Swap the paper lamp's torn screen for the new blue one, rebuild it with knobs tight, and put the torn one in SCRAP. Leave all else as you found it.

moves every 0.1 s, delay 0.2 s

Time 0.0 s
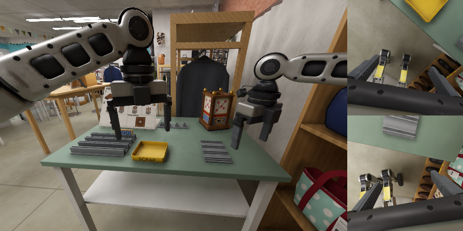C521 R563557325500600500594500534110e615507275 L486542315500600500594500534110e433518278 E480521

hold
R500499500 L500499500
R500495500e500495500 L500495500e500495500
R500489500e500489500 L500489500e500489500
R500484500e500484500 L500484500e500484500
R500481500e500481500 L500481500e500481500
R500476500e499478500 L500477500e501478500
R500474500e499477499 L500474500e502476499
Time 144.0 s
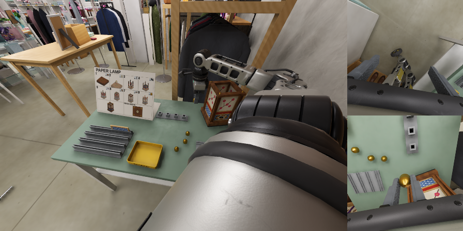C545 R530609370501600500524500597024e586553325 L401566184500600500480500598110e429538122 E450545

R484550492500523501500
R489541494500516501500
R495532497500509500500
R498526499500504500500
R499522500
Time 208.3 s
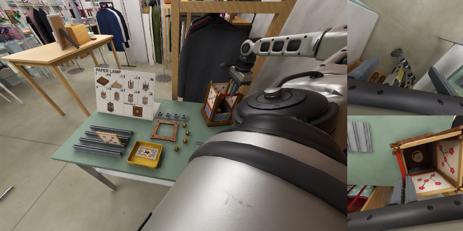C545 R580589372500600501489499599005e602516306 L401566184500600500480500598110e429538122 E450545

R500536501
R500537501
R500537500
R500536500
R500532500
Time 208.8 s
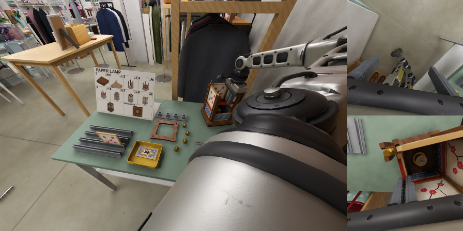C545 R580607373500600500489500599005e600520311 L401566184500600500480500598110e429538122 E450545

R500527500
R500520500
R500513500
R500507500
hold
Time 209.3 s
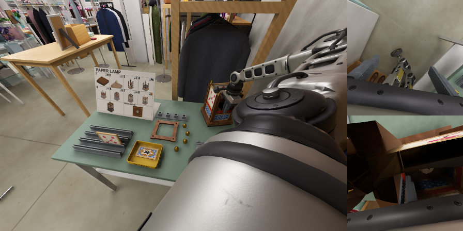C545 R580620373500600501489499599005e597524316 L401566184500600500480500598110e429538122 E450545

hold
hold
R500502500500499500518
hold
hold
hold
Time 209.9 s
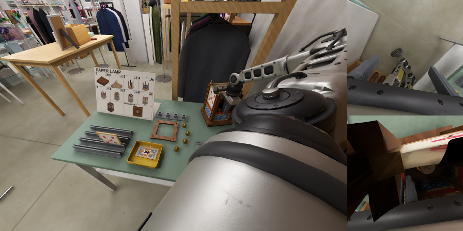C545 R580621372500600501488499599023e597524316 L401566184500600500480500598110e429538122 E450545

R500490500
R500474500
R500462500
R500457500e509491484
R500455500e508492485
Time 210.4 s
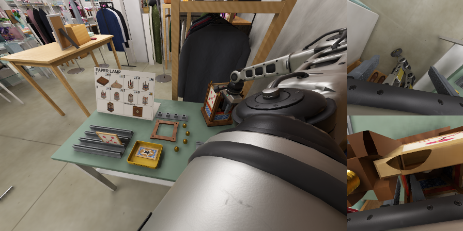C545 R580614372500600501488499599023e599521313 L401566184500600500480500598110e429538122 E450545

R500455500e506491487
R500455500e505492488
R500455500
R493460498499501500504
R479470494
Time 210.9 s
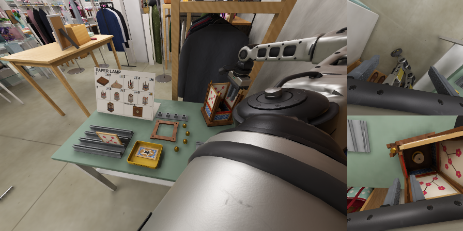C545 R580590373500600501488499599023e602516305 L401566184500600500480500598110e429538122 E450545

R463483490500502500500
R449496487500503500500
R441506485500503500500
R438510484499503500500
R439511484499503500500
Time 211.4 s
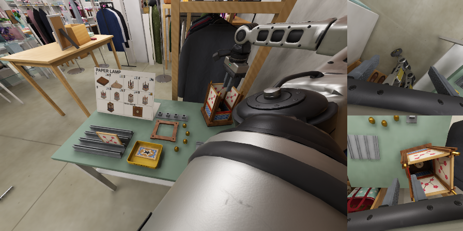C545 R562579368500600501492499600027e600516309 L401566184500600500480500598110e429538122 E450545

R439512484500503501500
R440513484500503501503
R440514484500503500500
R440514484500503500495
R440514484500504501500
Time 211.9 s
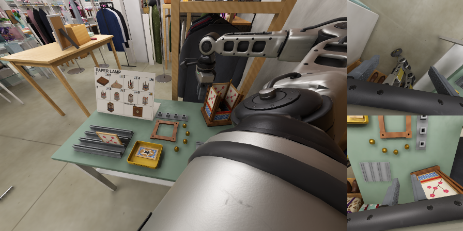C545 R529586359501600500497500600030e589526325 L401566184500600500480500598110e429538122 E450545

R440514484500504501500
R440513484500503500500e450535526
R440513484500503500500
R440513484500503500500
R440514483500503500500
